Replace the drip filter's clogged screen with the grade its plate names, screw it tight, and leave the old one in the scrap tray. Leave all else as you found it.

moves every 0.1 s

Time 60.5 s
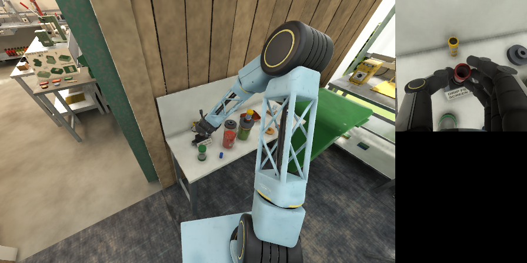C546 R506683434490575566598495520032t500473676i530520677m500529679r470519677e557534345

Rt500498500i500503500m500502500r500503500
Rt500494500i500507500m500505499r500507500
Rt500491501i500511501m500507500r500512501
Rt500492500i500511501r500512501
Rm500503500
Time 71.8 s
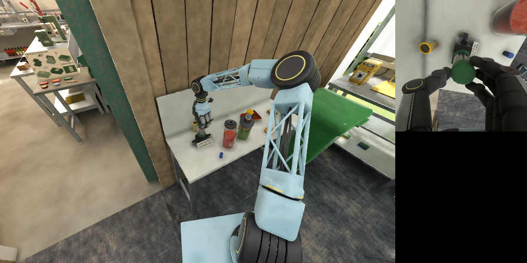C546 R505673437502600499565497424046t500469676i530525677m500539679r470521676e575556362

hold
hold
R499500499500511500500
R500500500500524500500
R500500500500537500500
R500500500500545500500
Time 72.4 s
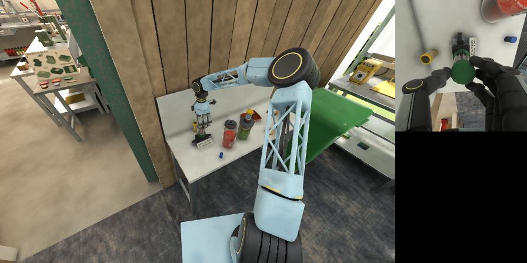C546 R505673437502600498531497405046t500469676i530525677m500538679r470521676e572553361

R501500500500548500500
R501500499500549500500
R501500499500549500500
R501500499500549500500
R501500498500549500500
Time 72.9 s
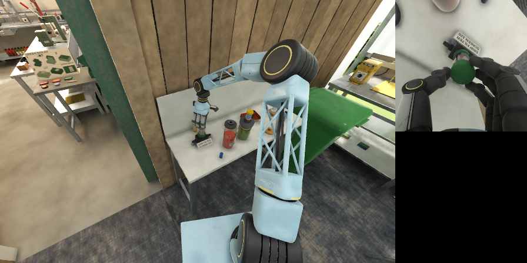C546 R506673438499600498446498416046t500468676i530524677m500538679r470521676e564547357

R501500498500549500500e485489493
R501500497500549500500
R500500497500549500500
R500500497500549500500
R500500497500549500500
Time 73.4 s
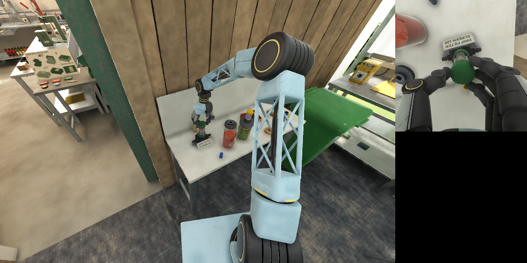C546 R507673437498600499401498489046t500468676i530524677m500538679r470521676e555541353

R499500497500549500500
R499500496500549500500
R499500496500549500500
R498500496500549500500
R498500497500549500500
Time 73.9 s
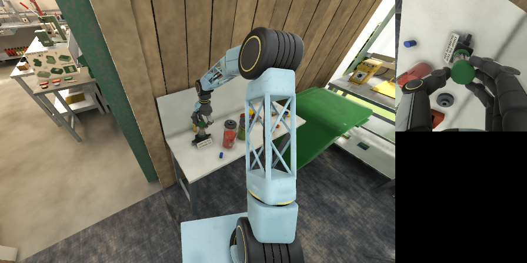C546 R507674436498600501428498570046t500468676i530524677m500538679r470521676e543536349

R497500497500549501500
R497500497500549501500
R497500497500549500500
R496500498500548500500
R496500498500548500500
